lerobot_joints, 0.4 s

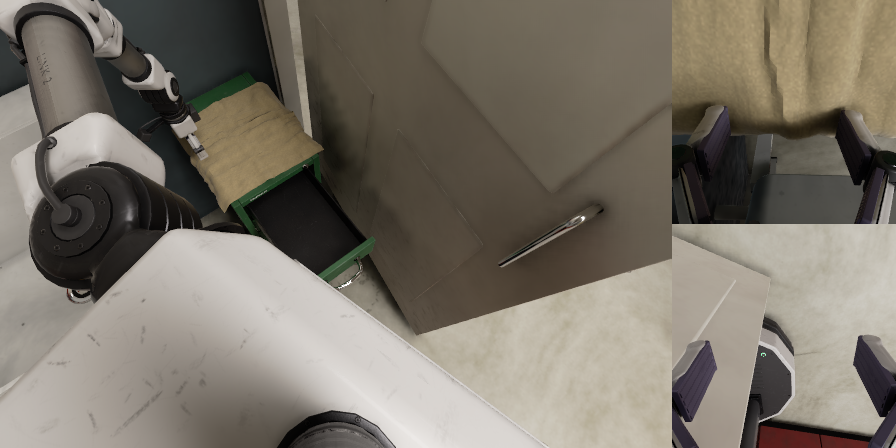R joints 113 0 94 0 -19 0, 564 -247 763, 0 0 -100, 0 -100 0, 96. L joints 101 67 77 -31 -20 -54, 317 691 637, -1 1 -100, -30 -95 0, 77. Torso joints 633. Camera 102 37 1421, 30 23 -93, 60 -80 0
{"right_j1.pos": 113.5, "right_j2.pos": 0.0, "right_j3.pos": 93.9, "right_j4.pos": -0.1, "right_j5.pos": -19.5, "right_j6.pos": 0.1, "right_grip.pos": 100, "left_j1.pos": 100.7, "left_j2.pos": 66.9, "left_j3.pos": 76.7, "left_j4.pos": -31.4, "left_j5.pos": -19.8, "left_j6.pos": -54.3, "left_grip.pos": 80, "t1.pos": 633.4}

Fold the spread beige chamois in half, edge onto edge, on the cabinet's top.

{"right_j1.pos": 113.5, "right_j2.pos": 0.1, "right_j3.pos": 94.0, "right_j4.pos": -0.2, "right_j5.pos": -19.4, "right_j6.pos": 0.1, "right_grip.pos": 100, "left_j1.pos": 100.4, "left_j2.pos": 65.0, "left_j3.pos": 66.4, "left_j4.pos": -27.6, "left_j5.pos": -28.0, "left_j6.pos": -57.4, "left_grip.pos": 41, "t1.pos": 633.5}
